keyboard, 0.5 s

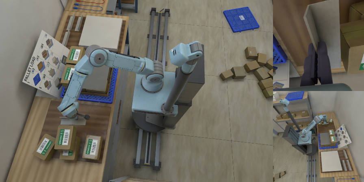R -378 1214 327, -1 100 -4, -2 -4 -100, 2. Base. Camera 1391, 0 92 39, 100 0 0

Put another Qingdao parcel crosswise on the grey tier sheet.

> f54 s1 i2 x2
